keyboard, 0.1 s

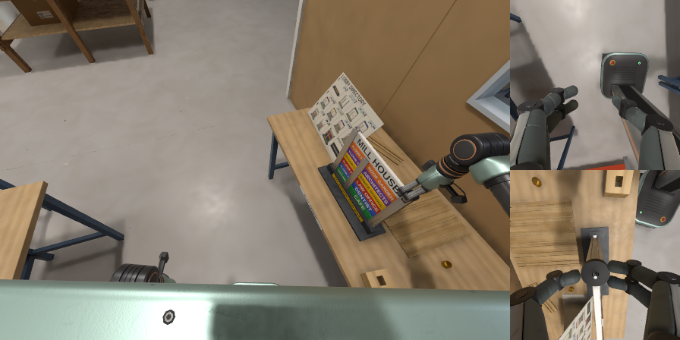R 501 585 291, 0 100 0, -96 0 -29, 34, tips 0 -27 130, 12 24 131, -12 23 130. L -251 702 35, -3 100 0, 100 3 -6, 49, tips 0 34 146, 12 -32 146, -12 -32 146. Base. Camera 902, 0 83 55, 100 0 0

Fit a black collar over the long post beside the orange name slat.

R> z2
